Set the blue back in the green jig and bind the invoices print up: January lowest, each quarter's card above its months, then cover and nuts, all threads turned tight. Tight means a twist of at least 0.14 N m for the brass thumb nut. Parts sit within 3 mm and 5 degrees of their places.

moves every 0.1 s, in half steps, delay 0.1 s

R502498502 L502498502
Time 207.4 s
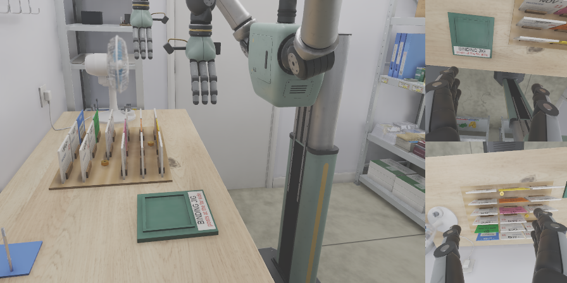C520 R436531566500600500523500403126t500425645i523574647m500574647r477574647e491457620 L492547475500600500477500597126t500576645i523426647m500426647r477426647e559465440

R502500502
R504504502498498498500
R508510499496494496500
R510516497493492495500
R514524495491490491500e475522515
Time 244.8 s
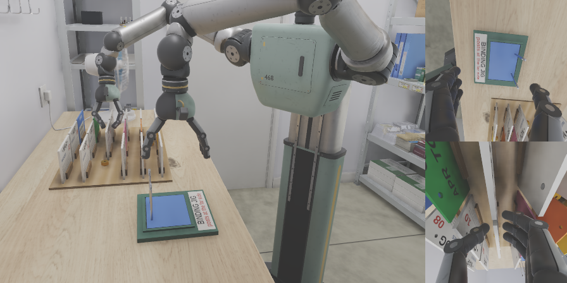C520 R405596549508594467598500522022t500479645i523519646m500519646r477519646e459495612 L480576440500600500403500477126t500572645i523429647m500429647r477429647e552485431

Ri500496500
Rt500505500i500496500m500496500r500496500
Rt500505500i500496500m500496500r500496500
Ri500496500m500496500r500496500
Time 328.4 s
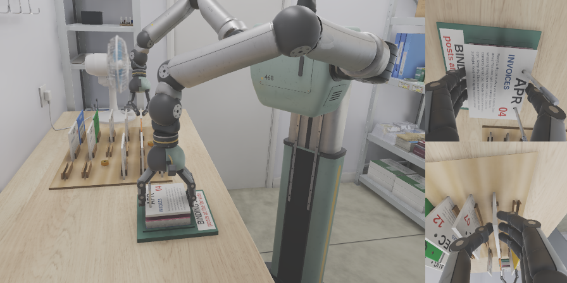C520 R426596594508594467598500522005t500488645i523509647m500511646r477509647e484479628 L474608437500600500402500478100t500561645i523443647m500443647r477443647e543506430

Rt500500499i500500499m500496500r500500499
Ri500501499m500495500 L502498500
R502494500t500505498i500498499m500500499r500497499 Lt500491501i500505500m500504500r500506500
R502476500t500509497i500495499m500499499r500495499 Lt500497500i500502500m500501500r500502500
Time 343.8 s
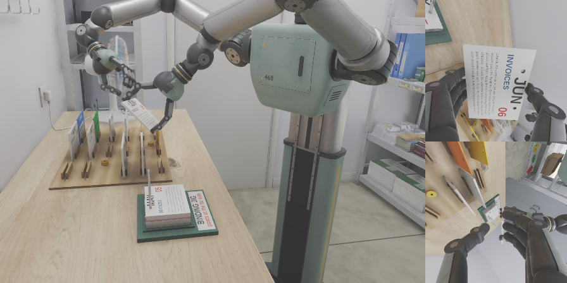C520 R425556523557568454580441512023t500479645i523519647m500519646r477520646e458482597 L454567479436576489423436507100t500560645i523442647m500442647r477443647e548483438

R434528603505492532500 L566536397513484450500
R433534608508494533500 L567538394513482448500
R435532605508494533500 L566538397513482450500
R435534605506492534500 L566542397513484450500
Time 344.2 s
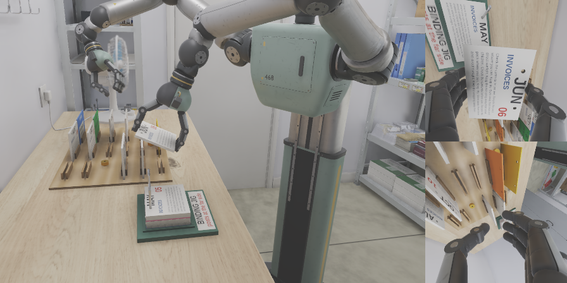C520 R409563546541581459591461515023t500479645i523519647m500520646r477519647e461477596 L469577456469595492406468491100t500560645i523442647m500443647r477443647e554486429

R436534603506492534500 L562544401513484452500
R435538605508494533500 L550544420510486463500
R435544605508494533500 L536538442507490473500
R438556603506494534500 L523524469502494484500
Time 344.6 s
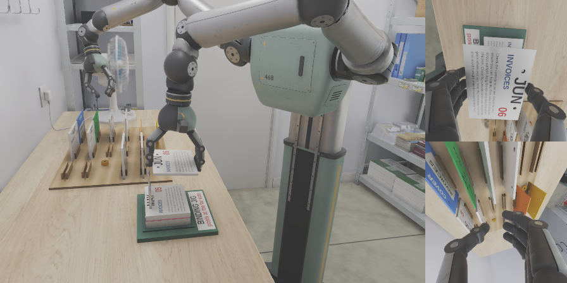C520 R393572569523590464597483519023t500479645i523519647m500520646r477519647e460479598 L480586439498600499402498479100t500560645i523442647m500443647r477443647e552492426

R445560592505494530500 L509506491
R463550568504496522500
R478534541503498514500
R494516515503500508500
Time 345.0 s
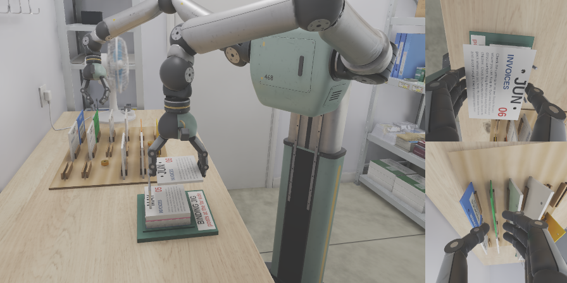C520 R383583584509594466597498522023t500479645i523519647m500520646r477519647e458486602 L481587438500600499402500479100t500560645i523442647m500443647r477443647e552493426

L504500498
R504496500500500502500
hold
hold
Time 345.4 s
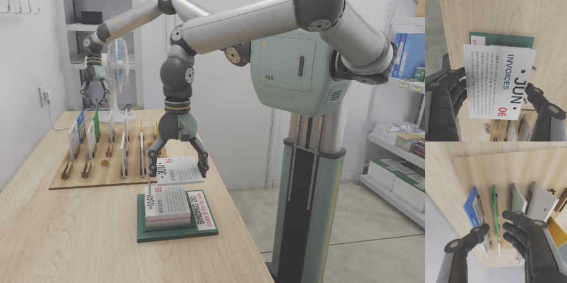C520 R382583584508594467598500522023t500479645i523519647m500520646r477519647e458486602 L481588438500600499402500479100t500560645i523442647m500443647r477443647e552493426

hold
R504508500 L496498498
R504520500 L487500495
R504538500 L477502494502500502500
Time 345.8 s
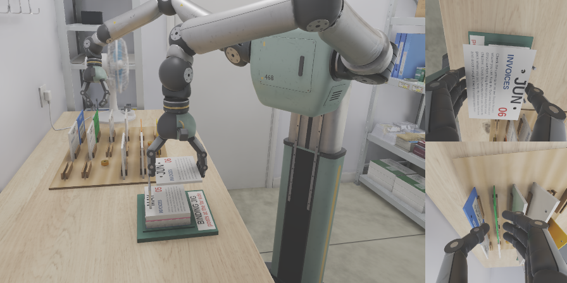C520 R382586584508594467598500522023t500479645i523519647m500520646r477519647e457487602 L480588438500600499402500479100t500560645i523442647m500443647r477443647e550493428

R504550500 L469504493
R504542500 L475502495
R504526502 L488500497
R506510501 L500502500
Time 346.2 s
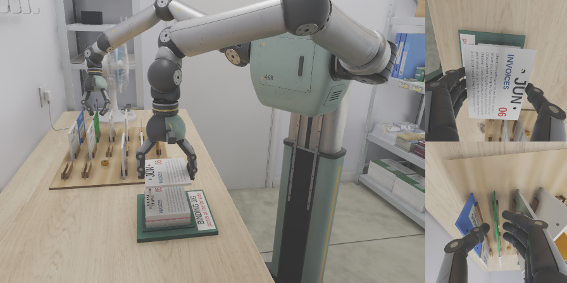C520 R382595584508594467598500522023t500479645i523519647m500520646r477519647e455492603 L474589436500600500402500479100t500560645i523442647m500443647r477443647e547495431

L504506500
L504508500
L504508500
L502504500
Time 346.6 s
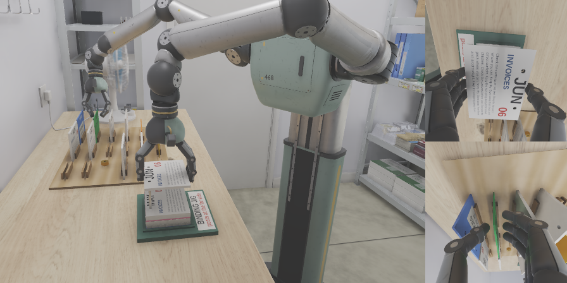C520 R382595584508594467598500522023t500479645i523519647m500520646r477519647e455492603 L474591436500600500402500479100t500560645i523442647m500443647r477443647e546496430

hold
R504498500
hold
L504498500
hold
Rt500503500i500498500m500499500r500498500 L504500500
Rt500506500i500495500m500496500r500495500 L504510500
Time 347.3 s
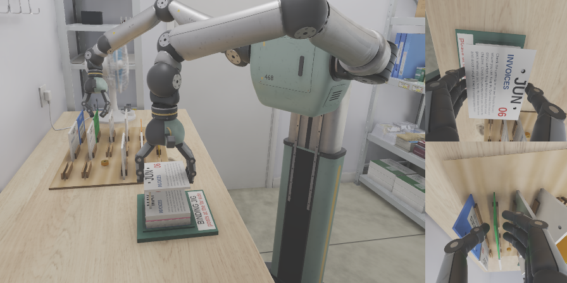C520 R382596584508594467598500522023t500479645i523519647m500520646r477519647e455493603 L474591436500600500402499479100t500560645i523442647m500443647r477443647e546497430

Rr500495500 L504522502
Rt500506500i500495500m500496500r500495500 L504542502e488520505
Rt500506500i500495500m500496500r500495500 L504554502e486530503
Rt500506500i500495500m500496500r500495500 L504548502
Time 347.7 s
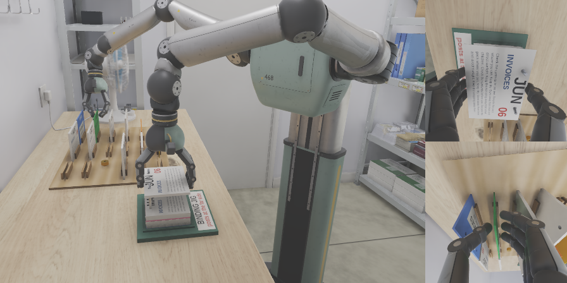C520 R382596584508594467598500522013t500485645i523514647m500516646r477514647e455493603 L474598436500600500402500479100t500560645i523442647m500443647r477443647e545501430

Rt500506500i500495500m500496500r500495500 L502536500
Rt500506500i500495500m500495500r500494500 L504518500
Rt500505500i500495500m500495500r500494500
Rt500501499i500494499m500495500r500499499
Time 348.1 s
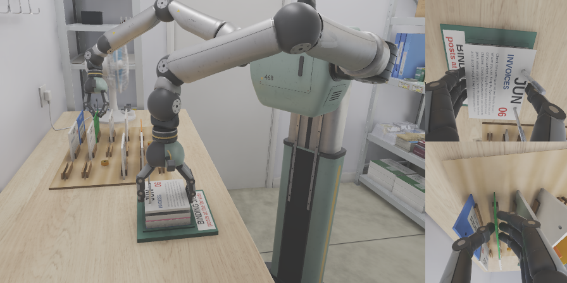C520 R382596584508594467598500522002t500491646i523509647m500511646r477509647e455493603 L474605436500600500402500479100t500560645i523442647m500443647r477443647e544504430

Ri500500499m500495500r500500499
Rt500503499i500498499m500498500r500497499
Rt500508497i500497499r500495499
R504492500t500512495i500495498m500498498r500493498 Lt500491501i500505500m500505500r500505500
R504474500t500514494i500493498m500496497r500492497 Lt500497500i500502500m500502500r500502500
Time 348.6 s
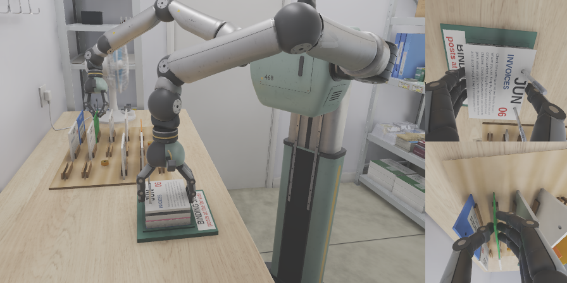C520 R382596584508594467598500522000t500491646i523508647m500508647r477508647e455492603 L474605436500600500402500479100t500560645i523442647m500443647r477443647e544504430

R504450500m500495497 Lt500501500i500499500m500499500r500499500
R506416499
R510388499i500493497 Li500499500m500499500r500499500
R520380502t500512495 L504492500t500501500i500499500m500499500r500499500
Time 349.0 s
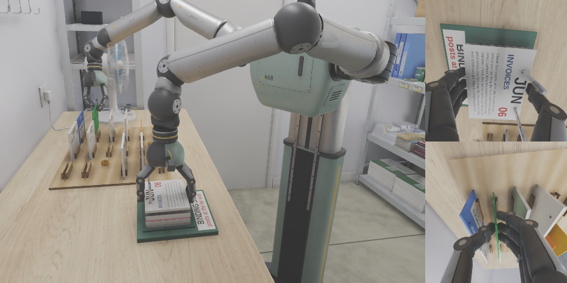C520 R382582584507594467598500522000t500492645i523508647m500508646r477508647e459483602 L474605436500600500402500479104t500562645i523441647m500441647r477441647e544504430

R532398503500500498500 L504480500t500503500i500497500m500497500r500497500
R539436488499500494500 L502444502498502502500t500506500i500493500m500493500r500493500
R541468466499502488500 L501410508498502504500t500508500i500491500m500491500r500491500
R551486432496504480500 L495400529497504512500t500505501i500491500m500491500r500491500
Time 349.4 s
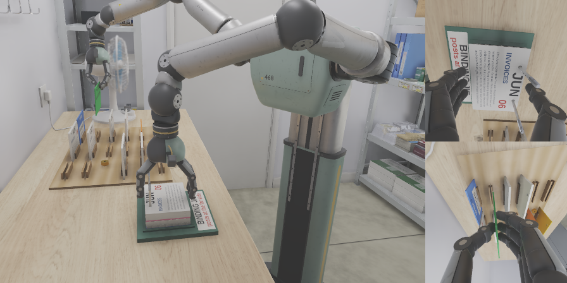C520 R389564583509594466598498521000t500492645i523508647m500508646r477508647e466473602 L474597437498600499402498479112t500566645i523437647m500437647r477437647e546497430

R562490405495504472500 L489410551495508525500t500505500
R569488392495506468500 L482426580492514537500
R571488388495506468500 L478434601489516547500e530460495
R571488390495506468500 L475438611489518551500e519464506
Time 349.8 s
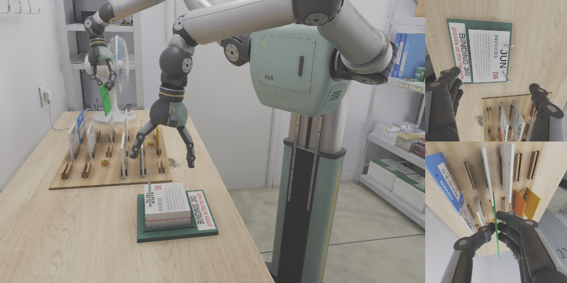C520 R403562562527589463596478518000t500492645i523508647m500508646r477508647e466471599 L469578450477597494404476488125t500572645i523429647m500429647r477429647e554487428

R571490392495506468500 L474438613490518553500
R569492392493506469500 L468442612490518553500
R571492388493508469500 L463446610488518554500
R569490390495508468500 L458456601489518549500
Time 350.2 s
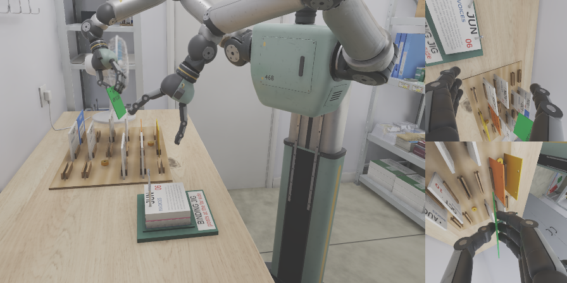C520 R418560539545579459589457515000t500492645i523508647m500508646r477508647e463476598 L461565474440580491420440504126t500573645i523429647m500429647r477429647e553481433

R571490390495506468500 L457466591491516545500e465500546
R567490394493506469500r500491496 L468480560493510531500e472502537
R562490403493508473500 L481490530496506517500
R545492431494506481500 L493494511
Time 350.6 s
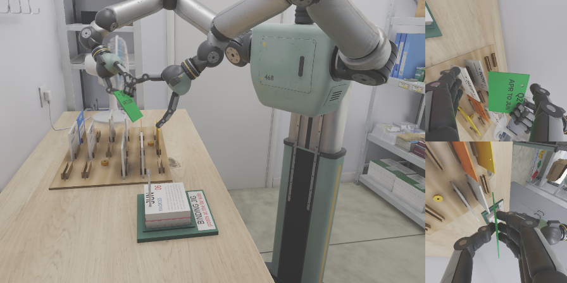C520 R433559515560566455577438512000t500492645i523508647m500508646r477507647e456486598 L452559491420560493440422516126t500573645i523429647m500429647r477429647e547481441

R530494457495504488500
R516496480497502494500 L506498501500500502500
hold
hold
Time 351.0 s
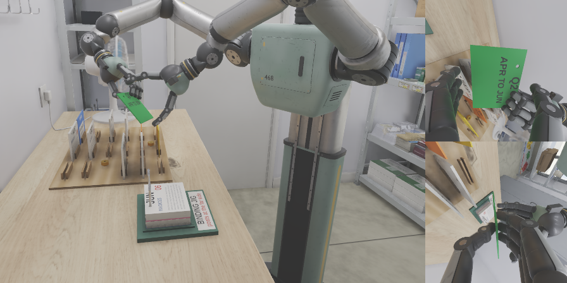C520 R439558507564560452572432512000t500492645i523508647m500508646r477507647e454489598 L451558491419558493442420517126t500573645i523429647m500429647r477429647e547481441

hold
hold
hold
R504498500 L494500499499502494500t500496500i500503500m500503500r500503500
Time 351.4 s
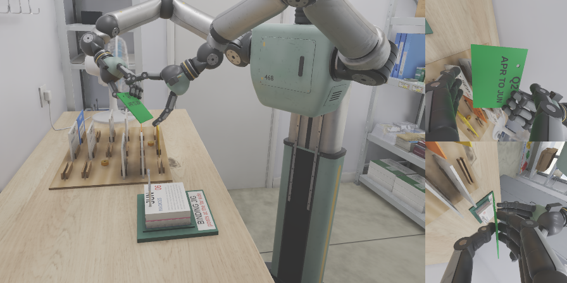C520 R439558507564560452572432512000t500492645i523508647m500508646r477507647e454490598 L451559492419558493442420517126t500573645i523429647m500429647r477429647e547481441

L484504498499502488500t500494500i500505500m500504500r500504500
L476512499499500488500m500504500
L476516501499500494500t500496500i500504500m500504500r500504500
L486512499t500497500i500504500m500504500r500504500
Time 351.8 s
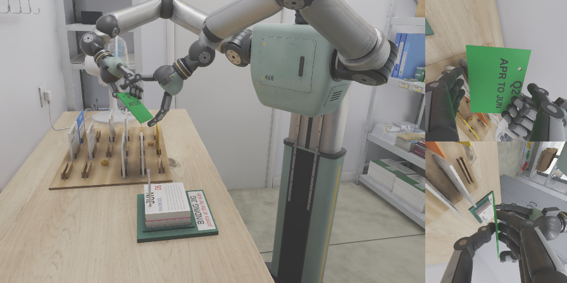C520 R439558507564560452572432512000t500492645i523508647m500508646r477507647e454490598 L446561491423564493436425517115t500567645i523435647m500434647r477434647e544483443

L496506498i500504500m500504500
L502500498500500500500t500497500i500504500m500503500r500503500
Lt500497500i500504500m500503500r500503500
Lt500497500i500504500m500503500r500503500
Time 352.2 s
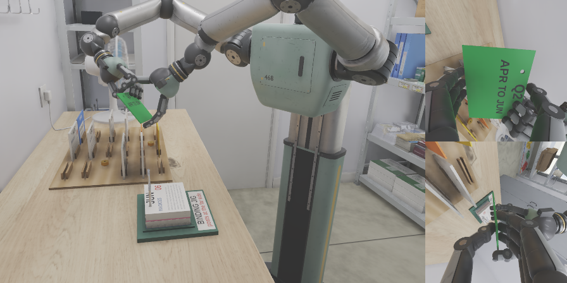C520 R439558507564560452572432512000t500492645i523508647m500508646r477507647e454490598 L445562491423564493436425517107t500563645i523440647m500439647r477439647e544484443

Lt500497500i500504500m500503500r500503500
Lt500497500i500504500m500503500r500503500
Lt500497500i500504500m500503500r500503500
R504498500 Lt500502500i500499500m500504500r500503500
Lt500502500r500503500
Rt500508496i500494498m500497499r500493497 Lt500499500i500501500m500499500r500499500
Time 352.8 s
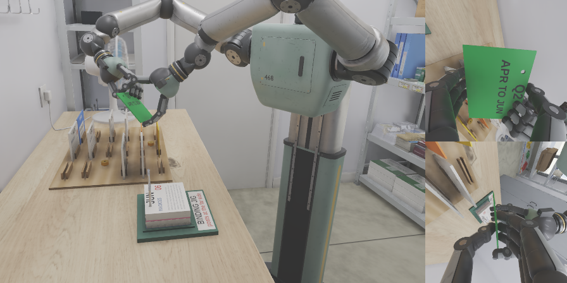C520 R439558507564560452572432512000t500492645i523508647m500508646r477507647e454490598 L445562491423564493436425518102t500563645i523442647m500443647r477443647e544484443

Rt500503499i500498499m500499500r500498499 Lt500493501i500503500m500501500r500501500
Rt500499500i500501500m500501500r500501500 Lt500489501i500506500m500503500r500503500
R502496500 Lt500487502i500507501m500506501r500506501
Rt500499500i500501500m500501500r500501500 Lt500489501m500506501
Rm500501500r500501500 Lt500488501i500508501m500507501r500507501
R502496502t500497500i500503500m500503500r500503500
R497490508t500492499i500506500m500507500r500506500
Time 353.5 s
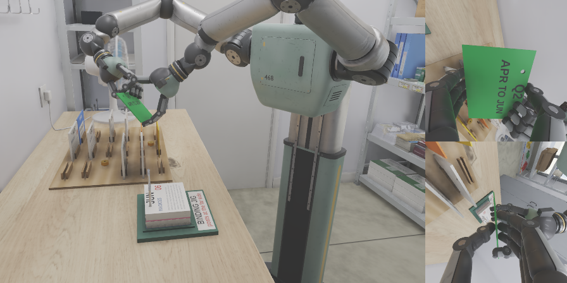C520 R438558507564560452572432512003t500490646i523510647m500510646r477509647e454489598 L445562491423564493436425517099t500560645i523444647m500443647r477443647e544484443

R488482515t500490499i500509499m500510500r500509499 L506498497
R477478533500500504500t500491499m500509500 L513504487501498494500
R471480553501498510500m500505500 L525510467505494485500
R470496580502496518500r500503500 L542522439507490473500
